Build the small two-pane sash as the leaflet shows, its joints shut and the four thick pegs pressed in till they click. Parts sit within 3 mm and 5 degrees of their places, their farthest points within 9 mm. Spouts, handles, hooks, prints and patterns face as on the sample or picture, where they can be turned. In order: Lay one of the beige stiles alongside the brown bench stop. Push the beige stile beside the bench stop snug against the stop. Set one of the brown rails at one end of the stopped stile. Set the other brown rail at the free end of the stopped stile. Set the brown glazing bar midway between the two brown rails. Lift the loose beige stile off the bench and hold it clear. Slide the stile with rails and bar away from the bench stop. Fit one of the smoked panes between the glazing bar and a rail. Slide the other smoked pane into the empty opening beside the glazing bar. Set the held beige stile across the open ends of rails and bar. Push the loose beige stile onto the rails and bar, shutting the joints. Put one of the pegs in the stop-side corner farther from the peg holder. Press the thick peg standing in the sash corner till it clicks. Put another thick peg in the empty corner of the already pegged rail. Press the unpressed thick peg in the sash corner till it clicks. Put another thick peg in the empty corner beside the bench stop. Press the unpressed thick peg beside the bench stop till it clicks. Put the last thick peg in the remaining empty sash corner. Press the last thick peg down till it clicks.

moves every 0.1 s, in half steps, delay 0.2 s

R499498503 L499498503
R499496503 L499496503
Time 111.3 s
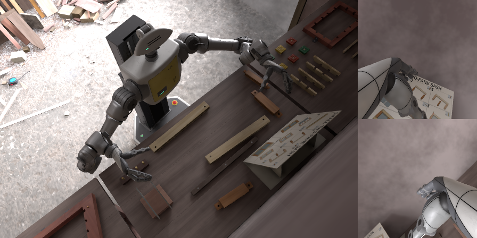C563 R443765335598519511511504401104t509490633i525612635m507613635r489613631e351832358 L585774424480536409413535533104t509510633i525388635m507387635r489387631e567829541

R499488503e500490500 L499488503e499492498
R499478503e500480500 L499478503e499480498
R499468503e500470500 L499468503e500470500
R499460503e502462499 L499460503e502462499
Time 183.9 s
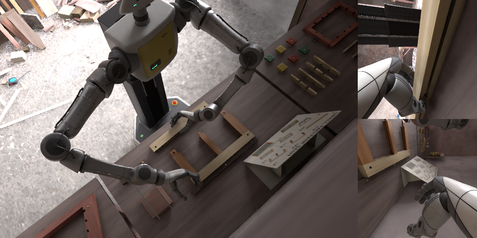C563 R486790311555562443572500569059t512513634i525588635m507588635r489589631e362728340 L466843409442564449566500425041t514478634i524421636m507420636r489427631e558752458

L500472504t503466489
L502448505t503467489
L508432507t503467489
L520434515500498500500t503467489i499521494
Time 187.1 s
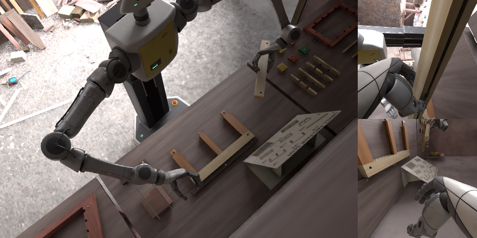C563 R486790311554562443572500569059t512513634i525588635m507588635r489589631e362728340 L588811483484564425598501479041t514477634i526421636m507420635r489427631e572719552

L533492520499494498500t504467489
L515496509t504467489
Lt504467490
Lt504467490
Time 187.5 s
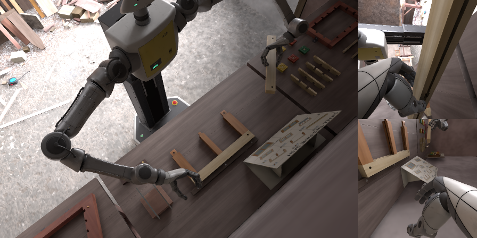C563 R486790311554562443572500569059t512513634i525588635m507588635r489589631e362728340 L599810489488564424599500485041t514477634i526421636m507420635r489427631e572721553

Lt504467490i497521494
Lt505467490
Lt505467489
L496498500t505467489
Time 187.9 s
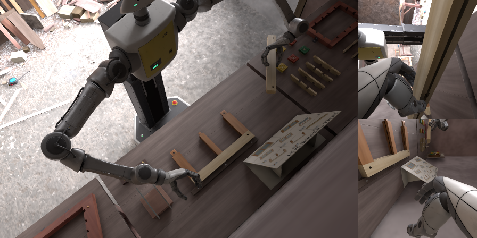C563 R486790311554562443572500569059t512513634i525588635m507588635r489589631e362728340 L599810489489564424599500485041t514477634i525421636m507420635r489427631e572721553

L495498498t505467489
Lt505467490
Lt505467490
Lt504467490
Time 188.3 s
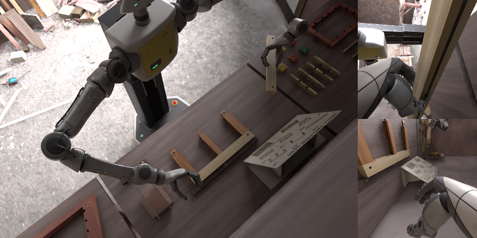C563 R486790311554562443572500569059t512513634i525588635m507588635r489589631e362728340 L598810488489564424599500485041t514477634i525421636m507420635r489427631e572721553

Lt504467490
Lt504467490 B496500498
Lt504467490 B485500492
Lt504467490 B470501483
Lt504467490 B455502475
Lt504467490 B445502470
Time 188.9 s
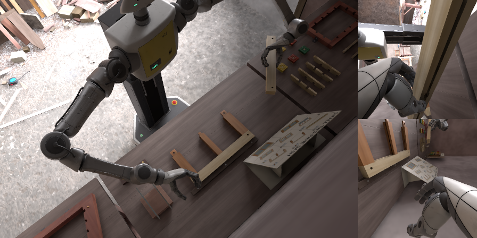C563 R484791311554562443573500568059t512513634i525588635m507588635r489589631e359728342 L598811488488564424599500484041t514477634i525421636m507420635r489427631e571721553

Lt504467490 B441502468
Lt504467490 B443502469
Lt504467490 B450502472
Lt504467490 B462501479
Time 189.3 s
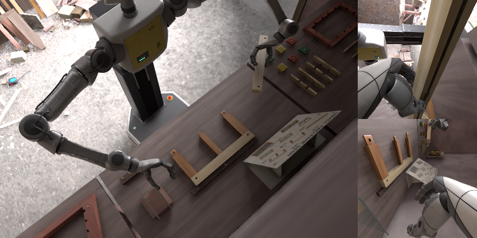C563 R453790323549561438578500562059t512513634i525588635m507588635r489589631e332727363 L581810490482564425597499476041t514477634i525421636m507420635r489427631e561721556

Lt504467490 B478501487
Lt504467490
Lt504467490
Lt504467490
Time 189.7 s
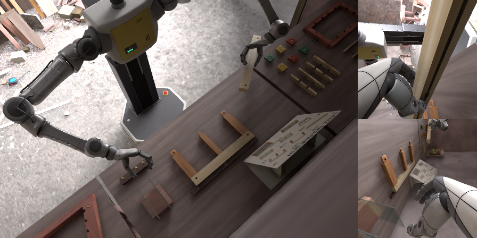C563 R431790334545561435582500557059t512513634i525588635m507588635r489589631e314728380 L569810492478564427596499470041t514477634i525421636m507420635r489427631e554721558

Lt504467490
Lt504467490
Lt504467490
Lt504467490
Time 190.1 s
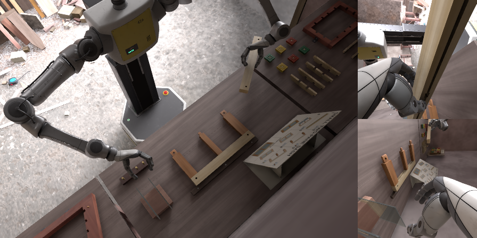C563 R432791332545562436582500557059t512513634i525588635m507588635r489589631e314728380 L570811490477564427595500470041t514477634i525421636m507420635r489427631e554721558

Lt504467490
Lt504467490
Lt504467490
R497498503m500501500 Lt504467490
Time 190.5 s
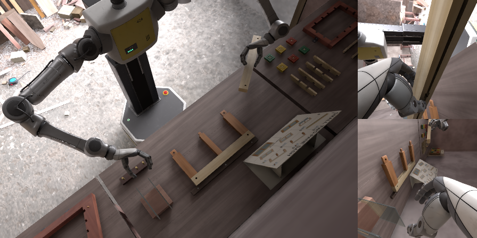C563 R431790333545562435582500557059t512513634i525588635m507588635r489589631e313728380 L570810491477564427595500470041t514477634i525421636m507420635r489427631e553721559

R507502506 Lt504467490
R523508507 Lt504467490
R549520511502500499500 Lt504467490
R571530516 Lt504467490
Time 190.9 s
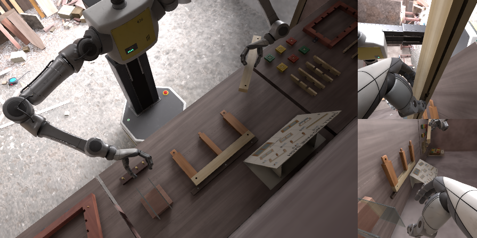C563 R432791333545562435582500557059t512513634i525588635m507589635r489589631e314728380 L570810491477564427595500470041t514477634i525421636m507420635r489427631e553721559

R589536523504500498500 Lt504467490
R597538526 Lt504467490
R600540527501500497500 Lt504467490
R600540527501500497500 Lt504467490
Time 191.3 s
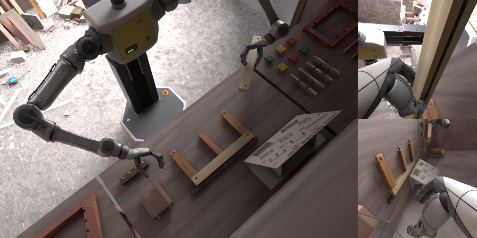C563 R446796336545562436582498557059t512513634i525588635m507589635r489589631e324734374 L570810491477564427595500470041t514477634i525421636m507420635r489427631e553721559

R600540527503500497500 Lt504467490
R601538525503500497500 Lt504467490
R601540525503500497500 Lt504467490
R601540525 Lt504467490
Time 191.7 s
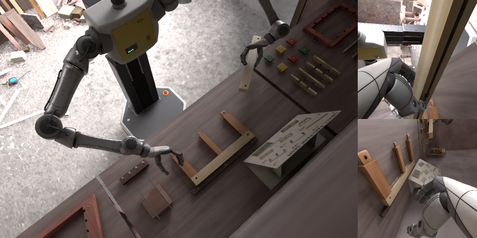C563 R468805342546563437582496557059t512513634i525588635m507589635r489589631e343745367 L570810491477564427595500470041t514477634i525421636m507420635r489427631e553721559

R600540527504500498500 Lt504467490
R599540525 Lt504467490
R599540525503500497500 Lt504467490
R599542525 Lt504467490
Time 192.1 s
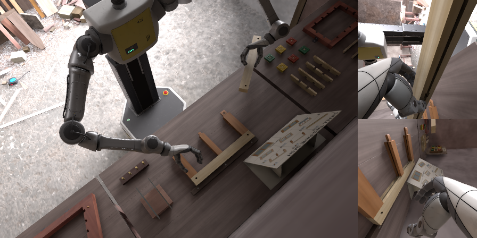C563 R489814347547563439582494557059t512513634i525588635m507589635r489589631e363756366 L570810491477564427595500470041t514477634i525421636m507420635r489427631e553721559

R599540525503502497500 Lt504467490
R598538524503502497500 Lt504467490
R598538524503500497500 Lt504467490
R593538522 Lt504467490
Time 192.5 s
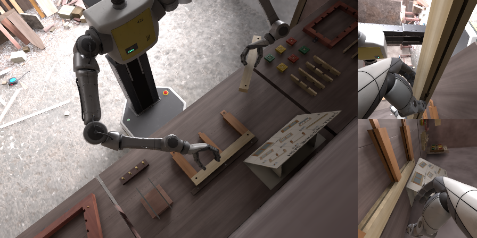C563 R511823352548564440582492557059t512513634i525588635m507589635r489589631e383766371 L570810491477564427595500470041t514477634i525421636m507420635r489427631e553721559

R574536517501500497500 Lt504467490
R551536512 Lt504467490
R525540506 Lt504467490
R505542502 Lt504467490
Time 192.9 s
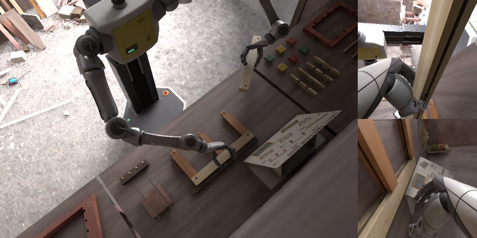C563 R530831356549564441582490557059t512513634i525588635m507589635r489589631e403775381 L570810491477564427595500470041t514477634i525421636m507420635r489427631e553721559

R492532506 Lt504467490
R487518510 Lt504467490
R491506509502500499500 Lt504467490
Lt504467490
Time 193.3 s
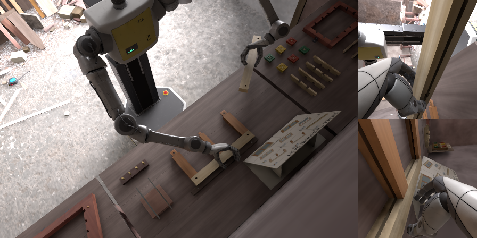C563 R534839358549564441582490556059t512513634i525588635m507589635r489589631e408782388 L570810491477564427595500470041t514477634i525421636m507420635r489427631e553721559

Lt504467490
Ri501500501 Lt504467490
R496498502 Lt504467490
R489498509 Lt504467490
R482500519 Lt504467490
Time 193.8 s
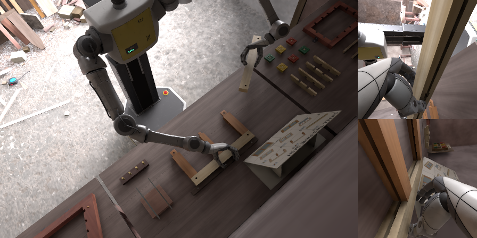C563 R533840359549564441582489556059t512513634i524588635m507589635r489589631e407783388 L570810491477564427595500470041t514477634i525421636m507420635r489427631e553721559

R476500524t500499500 Lt504467490
R473500528 Lt503467490
R472500530 Lt503467490
R473500532 Lt503467490
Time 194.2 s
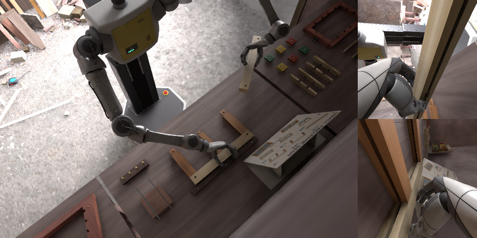C563 R531840361549564441582489556060t512513634i524589636m507589635r489589631e403784387 L570810491477564427595500470041t514477634i525421636m507420635r489427631e553721559

R474500529i501500499 Lt503467490
R472500530 Lt503467490i499520495
R472498530 Lt503467490
R472500530 Lt503467490
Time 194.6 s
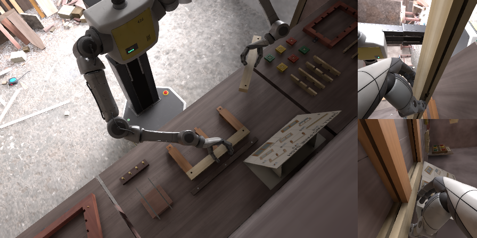C563 R526840367549564441582489556060t512513634i525589636m507589635r489589631e398786386 L570810491477564427595500470041t514477634i525421636m507420635r489427631e553721559

R475500531i501500500 Lt503467490m499514496
R474498529 Lt503467490
R472500530 Lt503467490
R472500530e480506500 Lt504467490
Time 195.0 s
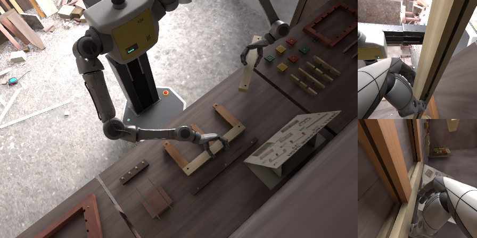C563 R521840373549564441582489556060t512513634i525588635m507589635r489589631e392788386 L570810491477564427595500470041t514477634i526421636m507420635r489427631e553721559

R472500530e482506499 Lt504467490
R474500529i501501501e483506501 Lt504467490
R474500529e482508504 Lt504467490
R473500532e482508504 Lt504467490
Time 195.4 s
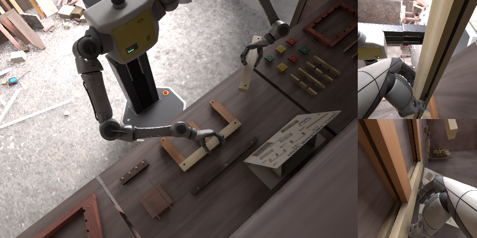C563 R516840379549564441582489556060t512513634i525588635m507589635r489589631e387789385 L570810491477564427595500470041t514478634i526421636m507420635r489427631e553721559

R472500530i501500500 Lt504467490
R474500529 Lt504467490
R474500529 Lt504467490
R472500530 Lt504467490
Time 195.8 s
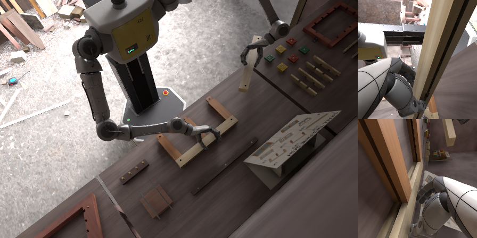C563 R512840384549564441582489556060t512513634i525589636m507589635r489589631e383790386 L570810491477564427595500470041t514478634i526421636m507420635r489427631e553721559

R472500530i501499500 Lt504467490
R472500530 Lt504467490
R474500529 Lt504467490
R474500529 Lt504467490
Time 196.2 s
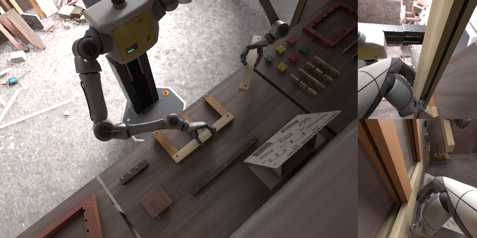C563 R507840390549564441582489556060t512513634i525589636m507589635r489589631e379792387 L570810491477564427595500470041t514478634i526421636m507420635r489427631e553721559

R472500530 Lt504467490
R472500530i500500499 Lt504467490
R472500530 Lt504467490
R474500529 Lt504467490
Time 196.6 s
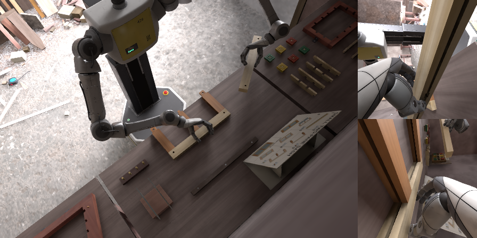C563 R502840396549564441582489556060t512513634i525589636m507589635r489589631e375794388 L570810491477564427595500470041t514478634i526421636m507420635r489427631e553721559

R474500529e487506506 Lt504467490
R473500532e487506506 Lt504467490
R472500530e486508508 Lt504467490
R474500529e484510509 Lt504467490i497521494
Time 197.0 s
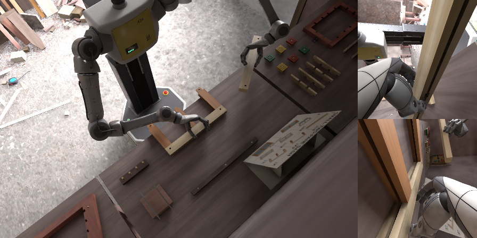C563 R497840401549564441582489556060t512513634i525588635m507589635r489589631e371796390 L570810491477564427595500470041t514478634i526421636m507420635r489427631e553721559

R474500529i501500501e487510510 Lt504467490
R475498527e486508508 Lt504467490
R480492520e493502503 Lt504467490
R488484512i501500500e498496496 Lt504467490
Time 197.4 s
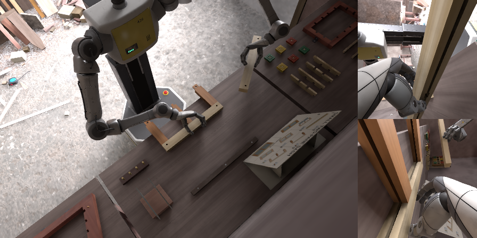C563 R493840407549564441582489556060t512513634i525589635m507589635r489589631e367798391 L570810491477564427595500470041t514478634i525421636m506420635r489427631e553721559

R496464502e508482483 Lt504467490
R502444495e515470469 Lt504467490
R503444492i499500500e516468468 Lt504467490
R502458495e513476476 Lt504467490
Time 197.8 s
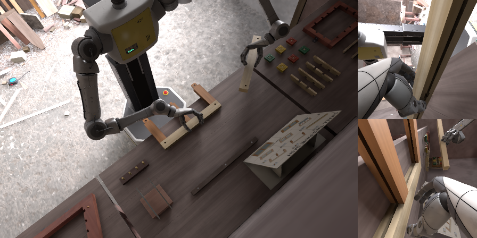C563 R490837410549564441582489556060t512513634i526589636m507589635r489589631e366797390 L570810491477564427595500470041t514478634i525421636m506420635r489427631e553721559

R501476497e510486489 Lt504467490
R499488498 Lt504467490
Lt504467490
Lt504467490
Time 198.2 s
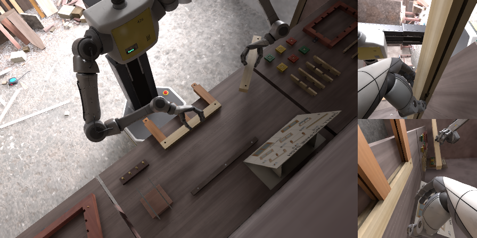C563 R491828409549564441582489556060t512513634i525589636m507589635r489589631e369792386 L570810491477564427595500470041t514478634i525421636m506420635r489427631e553721559

Lt504467490
Lt504467490
Lt504467490
R496498500 Lt504467490
Lt504467490
Lt504467490
Lt504467490
Lt504467490
R494498496t500503500i500497500m500497500r500498500 Lt503467490
R489492485t500506500m500499500 Lt503467490
R478484466501500502500t500501500i500499500r500499500 Lt503467490
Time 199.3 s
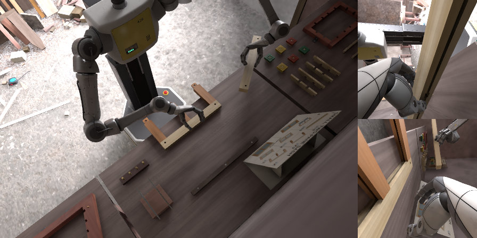C563 R491828408549564441582489556060t512513634i525589636m507589635r489589631e368791385 L570810491477564427595500470041t514478634i525421636m506420635r489427631e553721559

R464476444502498504500t500502500i500497500m500497500r500497500 Lt503467490
R454468427502496505500t501504500i500495500m500495500r500495500 Lt503467490
R447464412502496505500i500495500 Lt503467490
R445462408504498505500t501504500i500495500m500495500r500495500 Lt503467490
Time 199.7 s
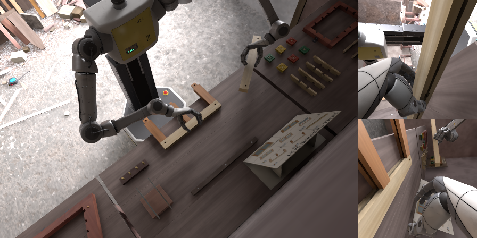C563 R487825402548565442582490557055t513516634i525586636m507587635r489587631e364786381 L570810491477564427595500470041t514478634i525421636m506420635r489427631e553721559

R443460407504498505500t501504500i500496500m500495500r500495500e443404462 Lt503467490
R443460407502498505500i500494500m500495500r500495500 Lt503467490
R443460407503496507500t501504500m500495500r500495500 Lt503467490
R443462407503496507500t501504500i500495500m500495500r500495500 Lt503467490
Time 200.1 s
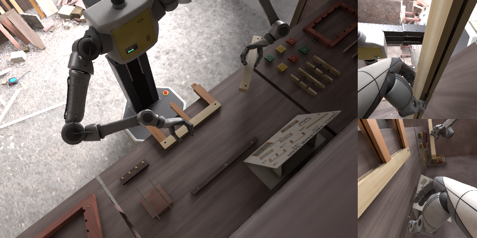C563 R477818383547569445581492558043t514521634i525579636m507581635r489580631e351768373 L570810491477564427595500470041t514478634i525421636m506420635r489427631e553721559

R445460406503498507500t501504500m500495500 Lt503467490
R444460405502498505500t501504500 Lt503467490
R443462407502498505500t500504499i500496499 Lt503467490
R443464407503496507500t500499500i500499500 Lt503467490
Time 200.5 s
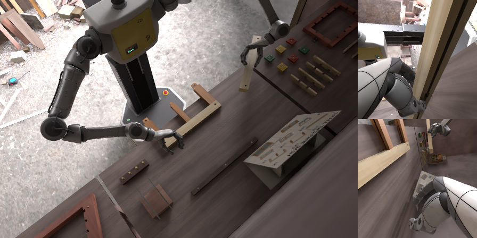C563 R465810364545572447579494560032t514526634i525574636m507574635r489574631e341747368 L570810491477564427595500470041t514478634i525421636m506420635r489427631e553721559

R445462406503496507500t500501500i500499500 Lt503467490i499521494
R445460406505498506500t500505499i500498499m500498499 Lt503467490
R443460407505498506500t500501500i500501500m499500500 Lt503467490
R445462413503498507500m500501500 Lt503467490
